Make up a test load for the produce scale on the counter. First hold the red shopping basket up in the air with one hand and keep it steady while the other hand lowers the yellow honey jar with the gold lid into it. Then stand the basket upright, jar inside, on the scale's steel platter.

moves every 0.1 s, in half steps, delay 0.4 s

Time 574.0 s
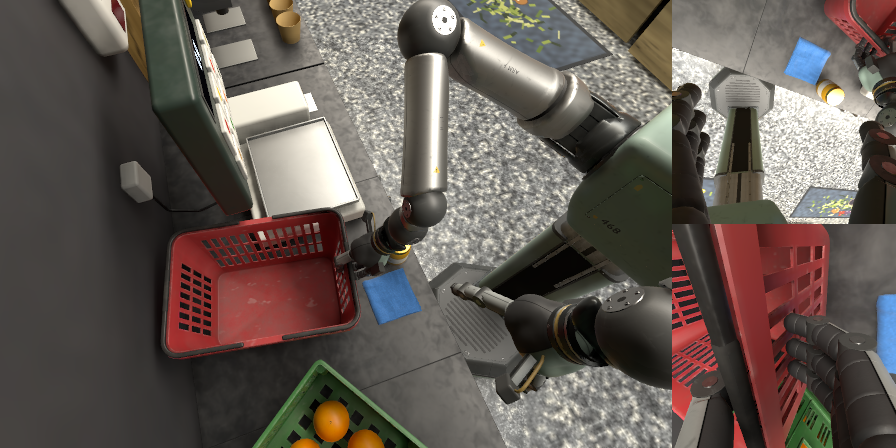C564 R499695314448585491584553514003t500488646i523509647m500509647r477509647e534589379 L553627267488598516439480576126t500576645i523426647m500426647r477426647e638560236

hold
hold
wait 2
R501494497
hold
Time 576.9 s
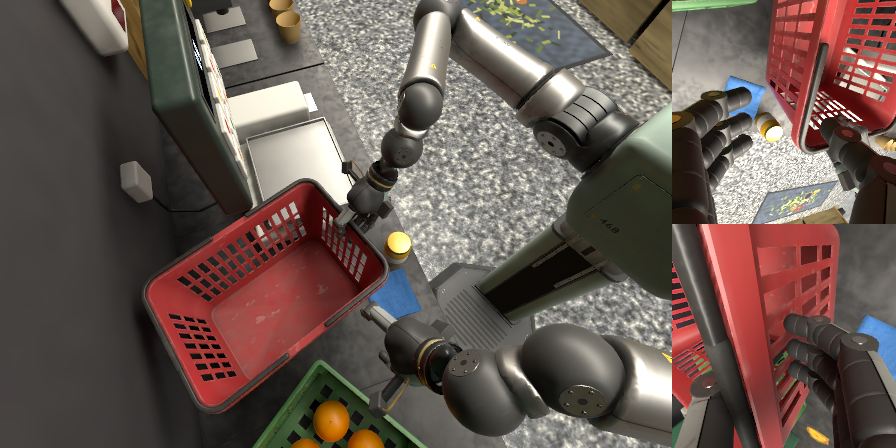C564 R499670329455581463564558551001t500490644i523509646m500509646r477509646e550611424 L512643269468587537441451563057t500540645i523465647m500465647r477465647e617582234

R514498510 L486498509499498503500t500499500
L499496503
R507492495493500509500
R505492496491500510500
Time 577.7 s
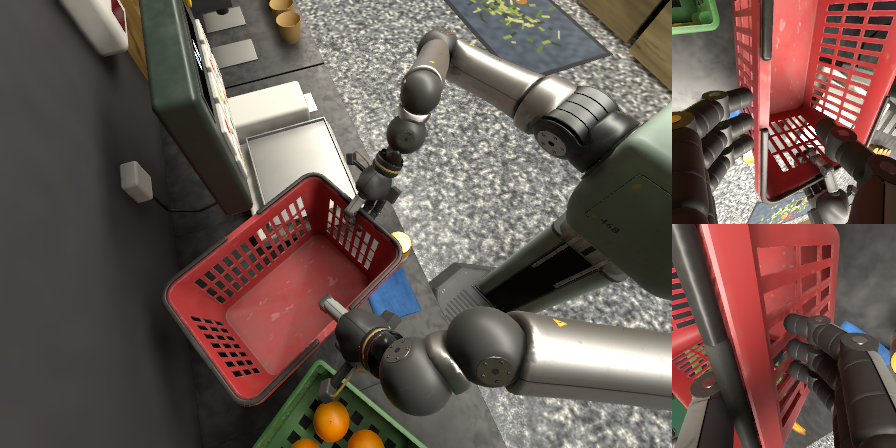C564 R504674336456580458557560555002t500490644i523509646m500509647r477509646e557636431 L496647273463585538441447561052t500536645i523466647m500466647r477466647e604593250

hold
hold
R506492498
L508498499
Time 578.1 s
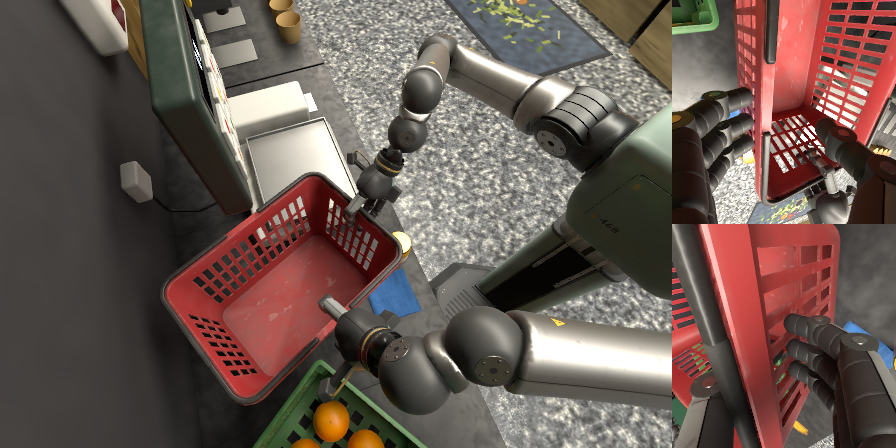C564 R503674336455578457556563554002t500490644i523509646m500509647r477509646e558640432 L496647274463585538441447561052t500536645i523466647m500466647r477466647e604593250

hold
hold
L509506501501500502500t500498500i500502500m500502500r500502500
L508516504t500495500i500505500m500505500r500505500
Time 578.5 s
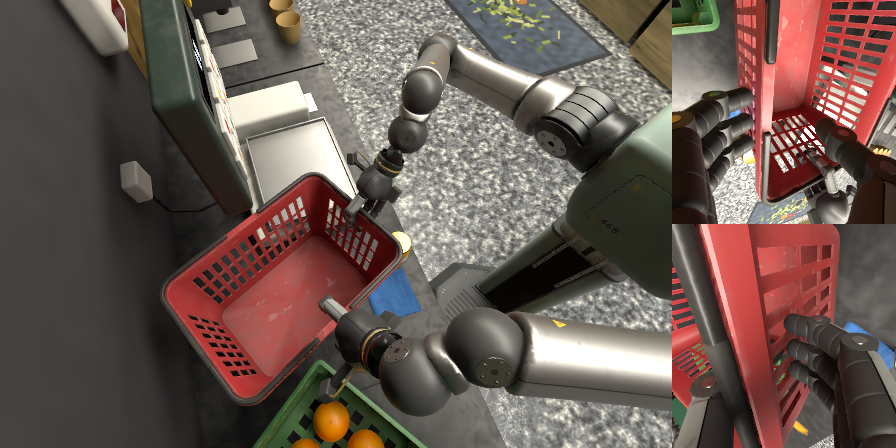C564 R503674336455578457556563554002t500490644i523509646m500509647r477509646e559640432 L496647273463585538441447561052t500536645i523466647m500466647r477466647e604593250

L504534505500500504500
L500552506t500495500i500505500m500505500r500505500
L499568509t500495500i500505500m500505500r500505500
L495578510t500495500i500505500m500505500r500505500
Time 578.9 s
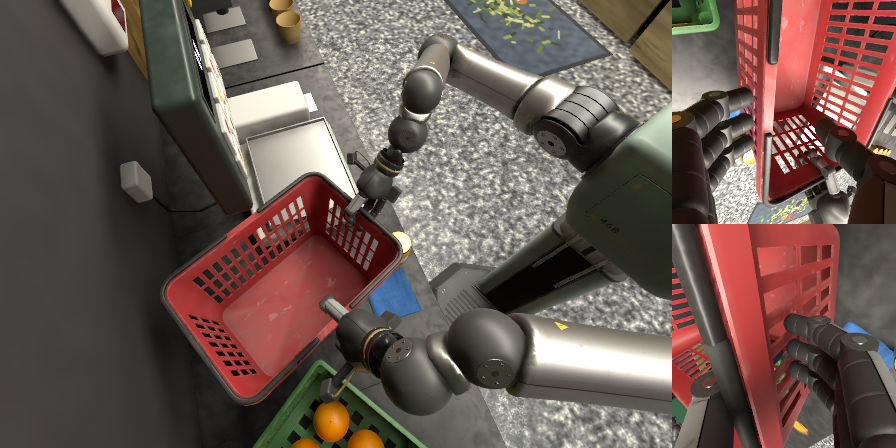C564 R503674336455578457556563554002t500490644i523509646m500509647r477509646e559640432 L496648274463585538441447561051t500535645i523467647m500467647r477467647e605593249

L493572511t500495500i500505500m500505500r500505500
L495558510t500495500i500505500m500505500r500505500
L500538506499500503500t500495500i500505500m500505500r500505500
L503520503t500495500i500505500m500505500r500505500
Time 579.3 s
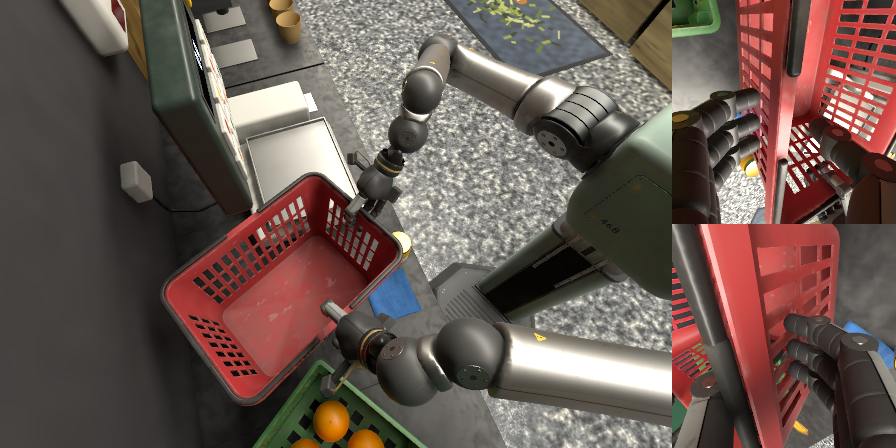C564 R503674336455578457556563554002t500490644i523509646m500509647r477509646e559640432 L495661275462584538442446561040t500530645i523473647m500473647r477473647e604598246

L506508500t500495500i500505500m500505500r500505500
L506500500t500495500i500505500m500505500r500505500
Lt500495500i500505500m500505500r500505500
Lt500495500i500505500m500505500r500505500
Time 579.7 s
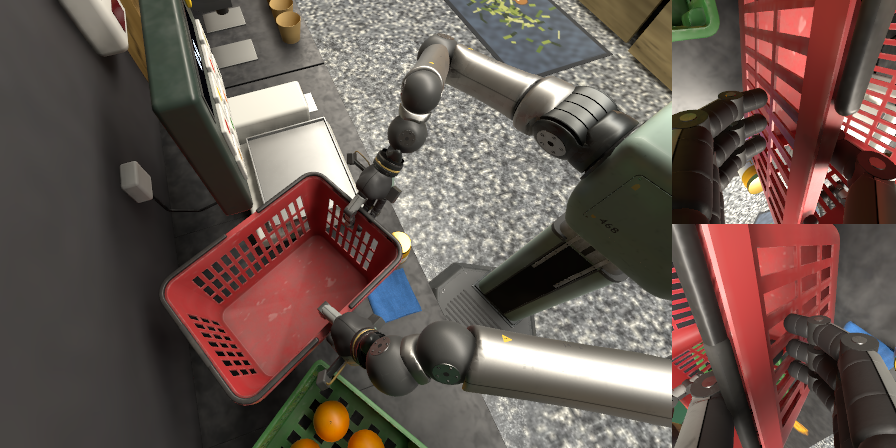C564 R503674336455578457556563554002t500490644i523509646m500509647r477509646e559640432 L492673277461584538443446562029t500525645i523478647m500478647r477478647e601605247

Lt500495500i500505500m500505500r500505500
Lt500495500i500505500m500505500r500505500
Lt500495500i500505500m500505500r500505500
Lt500495500i500505500m500505500r500505500
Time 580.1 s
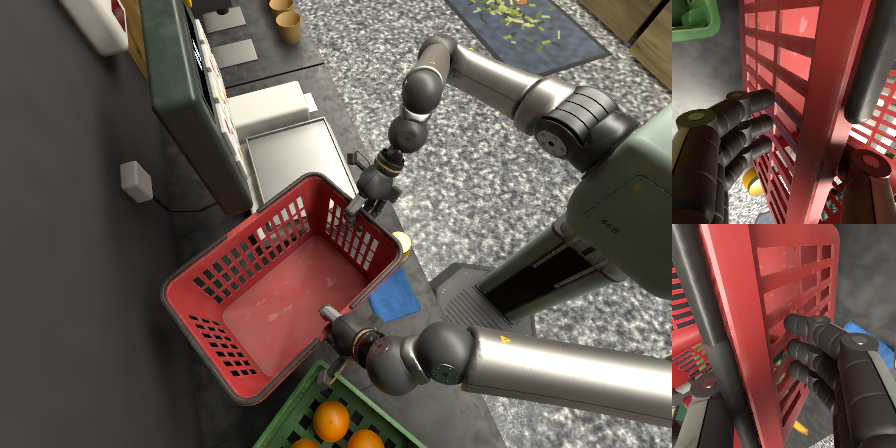C564 R503674336455578457556563554002t500490644i523509646m500509647r477509646e559640432 L492674277461584537443446562018t500519645i523484647m500484647r477484647e601606247

Lt500495500i500505500m500505500r500505500
Lt500497500i500506500m500506500r500506500
Lt500495498i500503499m500503499r500503499
Lt500485493i500507496m500507496r500507496
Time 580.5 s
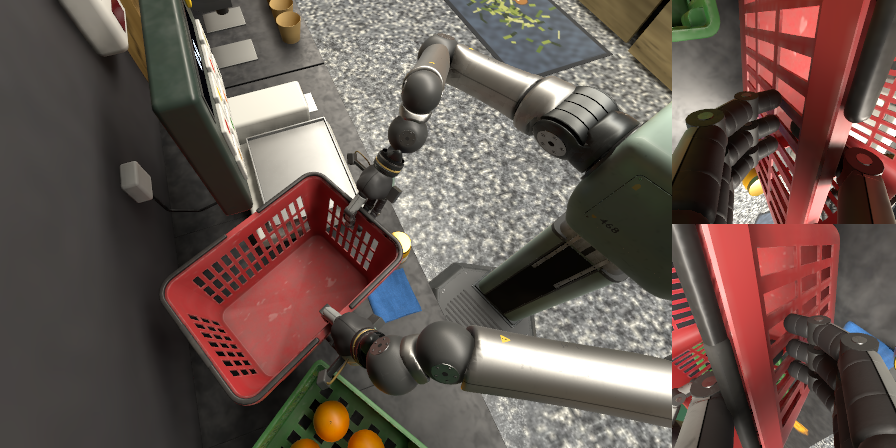C564 R503674336455578457556563554002t500490644i523509646m500509647r477509646e559640432 L492674277461584537443446562007t500514645i523489647m500489647r477489647e601606247

Lt500476487i500511494m500511494r500511494
Lt500475486i500512494m500512494r500512494
R506492498492500507500 L506496500503500501500i500513494m500513494r500513494
L506496500503500503500
L506496498507500506500
L506496498507500508500
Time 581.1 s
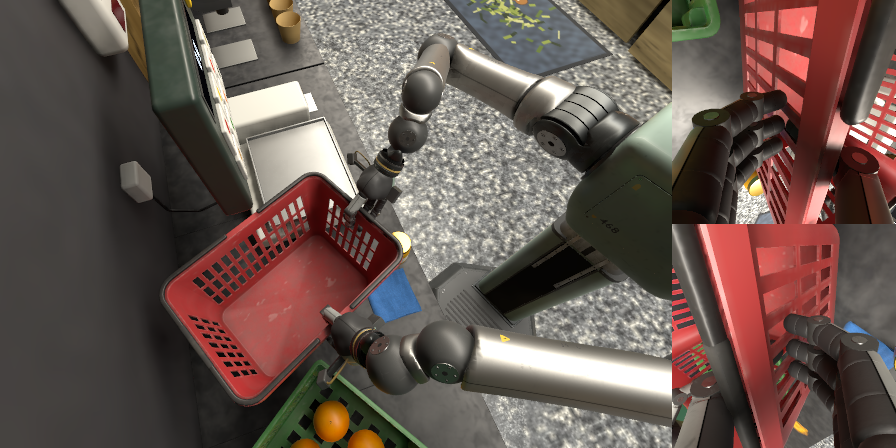C564 R503674336455578457556563554002t500490644i523509646m500509647r477510646e558640432 L492674277461584537443446562000t500511644i523493646m500493646r477493646e601606247

L506496498507500506500
R504494499 L506496500506500504500
hold
hold
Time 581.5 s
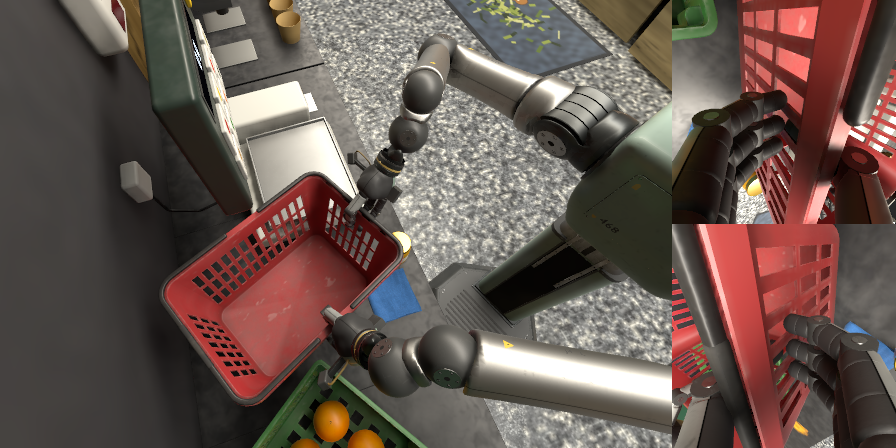C564 R503674336454578457556563554002t500490644i523509646m500509647r477510646e559640432 L492673277459583539444444560000t500511644i523493646m500493646r477493646e601606245

hold
hold
hold
hold
